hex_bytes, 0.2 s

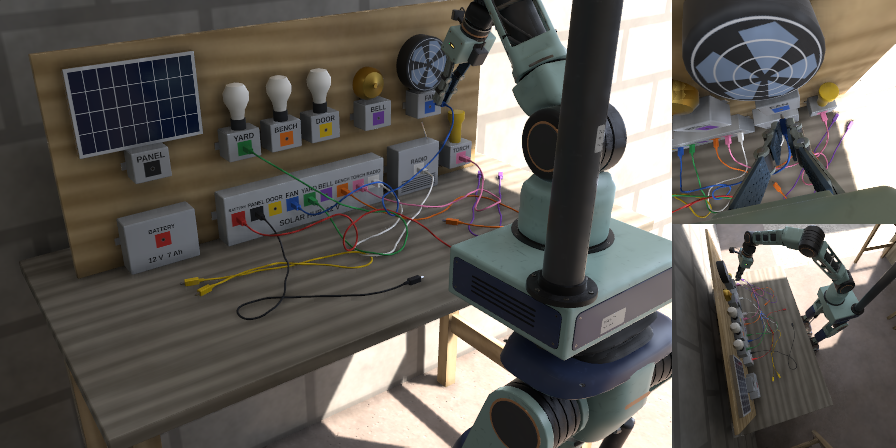R 241 431 1612, -28 87 41, 83 1 55, 11. Base. Camera 684, -1 43 90, 100 3 0

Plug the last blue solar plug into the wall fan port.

7C3802886800800800FFE800800800
